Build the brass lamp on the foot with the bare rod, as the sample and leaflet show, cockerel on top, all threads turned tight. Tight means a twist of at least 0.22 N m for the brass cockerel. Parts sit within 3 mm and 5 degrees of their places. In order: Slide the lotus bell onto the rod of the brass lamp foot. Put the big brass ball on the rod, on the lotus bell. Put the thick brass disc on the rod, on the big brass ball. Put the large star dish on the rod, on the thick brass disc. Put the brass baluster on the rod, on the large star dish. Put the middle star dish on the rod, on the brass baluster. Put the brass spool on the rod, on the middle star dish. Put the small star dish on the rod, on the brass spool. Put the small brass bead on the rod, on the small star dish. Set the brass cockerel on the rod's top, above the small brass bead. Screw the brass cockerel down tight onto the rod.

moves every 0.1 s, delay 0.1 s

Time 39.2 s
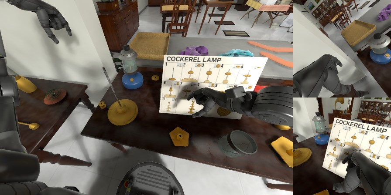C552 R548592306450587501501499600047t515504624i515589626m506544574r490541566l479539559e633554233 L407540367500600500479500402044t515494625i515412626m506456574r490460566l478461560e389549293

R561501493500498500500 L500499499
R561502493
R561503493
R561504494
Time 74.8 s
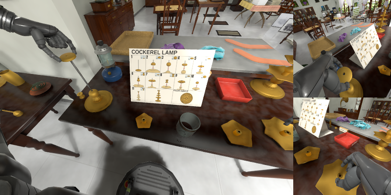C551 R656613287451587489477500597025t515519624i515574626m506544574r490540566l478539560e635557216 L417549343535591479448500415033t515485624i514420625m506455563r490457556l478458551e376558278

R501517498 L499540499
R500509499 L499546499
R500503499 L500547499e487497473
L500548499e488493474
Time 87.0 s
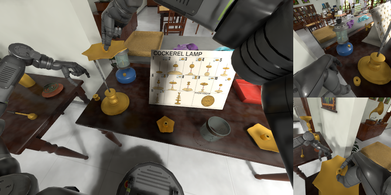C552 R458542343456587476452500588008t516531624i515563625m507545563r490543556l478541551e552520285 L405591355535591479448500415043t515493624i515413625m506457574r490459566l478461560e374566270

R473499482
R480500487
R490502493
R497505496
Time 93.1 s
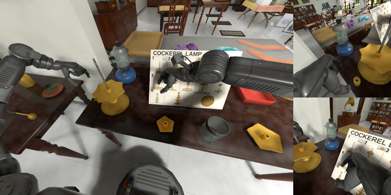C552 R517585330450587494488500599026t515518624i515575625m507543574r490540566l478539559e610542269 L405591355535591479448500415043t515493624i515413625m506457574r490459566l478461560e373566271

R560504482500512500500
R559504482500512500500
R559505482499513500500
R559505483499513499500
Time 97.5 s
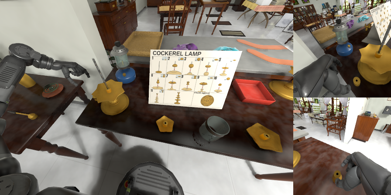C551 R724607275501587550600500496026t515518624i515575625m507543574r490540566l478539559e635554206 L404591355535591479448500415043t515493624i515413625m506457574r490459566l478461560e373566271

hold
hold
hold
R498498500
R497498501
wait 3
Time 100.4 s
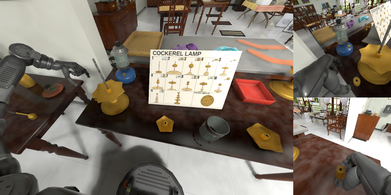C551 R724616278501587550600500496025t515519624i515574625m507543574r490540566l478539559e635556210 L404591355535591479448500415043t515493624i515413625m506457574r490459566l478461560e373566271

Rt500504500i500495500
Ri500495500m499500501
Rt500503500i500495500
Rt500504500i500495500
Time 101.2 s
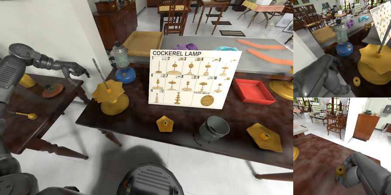C551 R724616278501587550600500496011t515529624i515566626m506543574r490540566l478539559e635556210 L404591355535591479448500415043t515493624i515413625m506457574r490459566l478461560e373566271

Rt500499500i500498500
Rt501505499i501492498m500500499
Rt501511497i502485496m500500497r500500497l501500497
Ri502487496
Rt501512496i502487496m500500497r500500497
Rm500500497r500500497l501501498
Rt501513496m500500497l501501498
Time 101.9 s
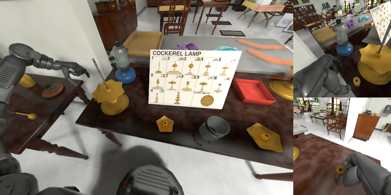C551 R724616278501587550600500496008t515531624i516564625m506543571r490540563l479539557e635556210 L404591355535591479448500415043t515493624i515413625m506457574r490459566l478461560e373566271

R497493500m500500497r500500497l500500498
R494486501500499499500i501487496m500500497r500500497l500500498
R485480503500498500500m500500497l500500498
R473478505500496500500t503514496i502486496m500500497r500501497l500501498
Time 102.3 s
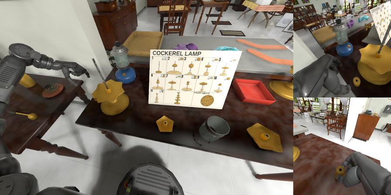C551 R723615278501587550600500497008t514531624i515564625m506543568r490540560l479540554e635556209 L404591355535591479448500415043t515493624i515413625m506457574r490459566l478461560e373566271

R460477508501495500500t503516495i503485495m500500497l500501498
R451476510501493500500t503517495i503484495m500501498
R446477512500493500500m500501498r499501499l500501499
R443478513500492500500t502516495m500501499e495503473
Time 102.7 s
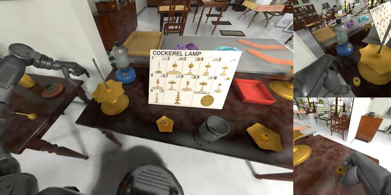C551 R709607281499586550600500503008t515531624i516564625m506544564r490541557l479541551e634554196 L404591355535591479448500415043t515493624i515413625m506457574r490459566l478461560e373566271

R442480513500492500500i502483495r499502499e495505476
R443481512500492501500e496505481
R443481513500491501500e497503485
R444482512500491501500e497502490
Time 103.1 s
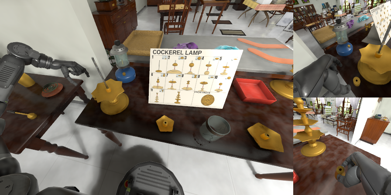C552 R690600285495587550599499511008t515531624i516564625m506545563r490542556l478542551e632554186 L404590355535591479448500415043t515493624i515413625m506457574r490459566l478461560e373566271

R443482513500491501500e498502493
R444483512500491501500
R443482513500490500500
R443483513500490500500
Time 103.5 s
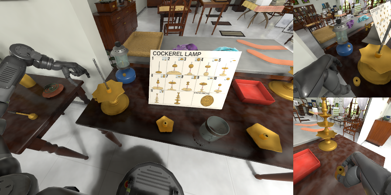C551 R666593291488586549597500524008t514531624i515564626m506545563r490543556l478542551e631556184 L404591355535591479448500415043t515493624i515413625m506457574r490459566l478461560e373566272

R443482513500490501500
R443482513500490501500
R443482512500489501500
R444483512500489500500
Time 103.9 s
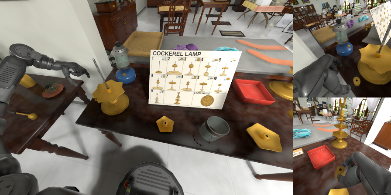C551 R643587296482586547593500536008t514531624i515564626m506545563r490543556l478542551e632555186 L404592355535591479448500415043t515493624i515413625m506457574r490459566l478461560e373566272

R445483512500489500500
R444482513500489500500
R444482513500489501500
R444482512500489501500
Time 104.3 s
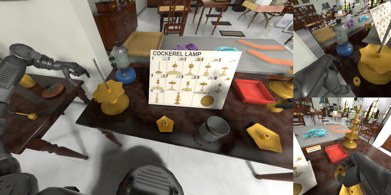C551 R621581301476587544587499549008t514531624i515564626m506545563r490543556l478542551e634553193 L404591355535591479448500415043t515493624i515413625m506457574r490459566l478461560e373566272

R445482512500489500500
R445482512500488500500
R444482512500487500500t504516495e501484539 Le500500501
R445482512500488501500e498481540
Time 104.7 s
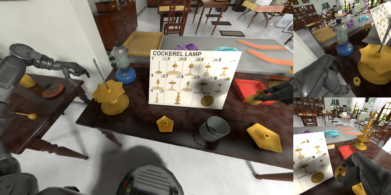C551 R602575306470587540580499560008t514531624i515564626m506545563r490543556l478542551e636550206 L404592355535591479448500415043t515493624i515413625m506457574r490459566l478461560e373566271

R445481512500488500500e497480542
R445482512500487500500e493481545
R444481512500487500500e490481546
R446481512500487501500e486479543
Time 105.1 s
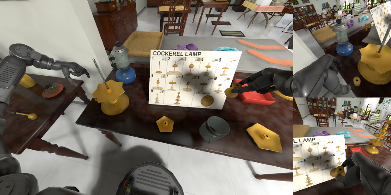C551 R577568311463587533567500574008t516531624i515564626m506545563r490543556l478542551e634542223 L404592355535591479448500415043t515493624i515413625m506457574r490459566l478461560e373566271

R445481512501487501500e483479543
R445481512501486501500e481481542
R445482512500486500500e478481542
R445480513500486500500e475481541
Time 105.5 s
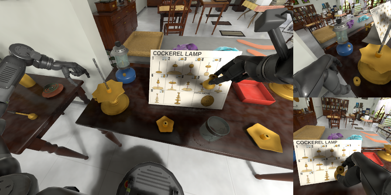C552 R555561316458587526553500585008t516531624i515564626m506545563r490543556l478542551e628534240 L404591355535591479448500415043t515493624i515413625m506457574r490459566l478461560e373566271

R445481512500486500500e472483540
R446482512501485501500t501516495e470486537
R446481512501485501500e468485534
R446481512501485501500
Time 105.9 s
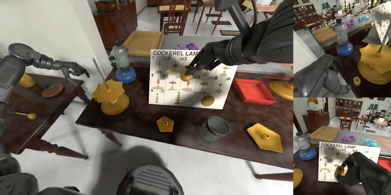C552 R533555321454587517535500594008t516531624i515564626m506545563r490543556l478542551e617527255 L404591355535591479448500415043t515493624i515413625m506457574r490459566l478461560e373566271

R445482512500485500500
R445481513500485500500
R445482512501485501500e459492529
R445483512501485501500e458492526
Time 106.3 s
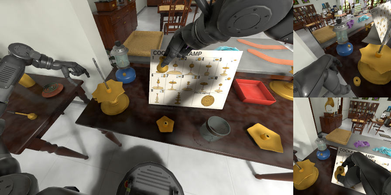C552 R513548325451587509518500598008t515531624i515564626m506545563r490543556l478542551e603523268 L404591355535591479448500415043t515493624i515413625m506457574r490459566l478461560e373566271

R445482511501484501500
R444482511501484501500
R445485511500484501500
R445485512500484501500
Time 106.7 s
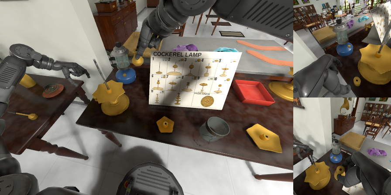C551 R489543331450587497494500600008t515531624i515564626m506545563r490543556l478542551e586521279 L405592355535591479448500415043t515493624i515413625m506457574r490459566l478461560e374566271

R443486512501484500500
R443487511501484500500e439497510
R445490509501484501500e440491503
R449492507501485501500e442488496
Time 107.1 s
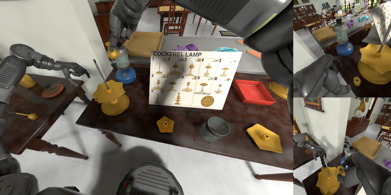C551 R466538335453587485472501596008t515531624i515564626m506545563r490543556l478542551e564522285 L405592355535591479448500415043t515493624i515413625m506457574r490459566l478461560e374566271

R457498505501488501500e447492495
R467501502501491501500e459496494
R481504499500494501500e474499496
R493502498e486501499
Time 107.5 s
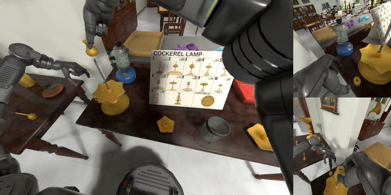C551 R448537337456587477455500589008t515531624i515564626m506545563r490543556l478542551e545518283 L405592355535591479448500415043t515493624i515413625m506457574r490459566l478461560e374566270

hold
hold
hold
R501498498501500500500
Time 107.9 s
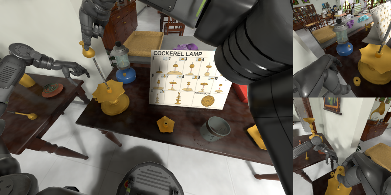C552 R446538337456586476453500588008t515531624i515564626m506545563r490543556l478542551e542518283 L405591355535591479448500415043t515493624i515413625m506457574r490459566l478461560e374566270

hold
R503500498
R505504498
R506507498
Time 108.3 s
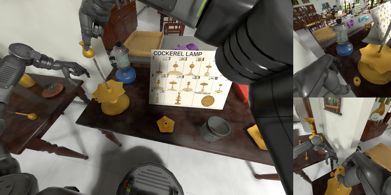C552 R446538337456587477453500588008t515531624i515564626m506545563r490543556l478542551e543518283 L405591355535591479448500415043t515493624i515413625m506457574r490459566l478461560e374566271

R504507499
R502505499
hold
hold
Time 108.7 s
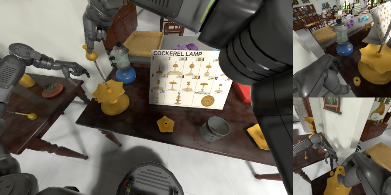C552 R447541337456587477453500588008t515531624i515564626m506545563r490543556l478542551e545519284 L405591355535591479448500415043t515493624i515413625m506457574r490459566l478461560e374566270

hold
hold
hold
R502497497
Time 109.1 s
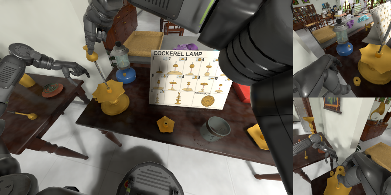C552 R447542337456587477453500588008t514531624i515564626m506545563r490543556l478542551e545519284 L405591355535591479448500415043t515493624i515413625m506457574r490459566l478461560e374566270

R503497497
R503497497
hold
hold
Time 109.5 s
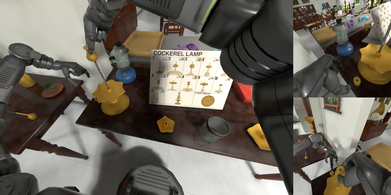C552 R448541337456587477453500588008t514531624i515564626m506545563r490543556l478542551e546519284 L405592355535591479448500415043t515493624i515413625m506457574r490459566l478461560e374566270

R502509497t505515495i503483494
R502521498
R502535498
R501541498e505516507
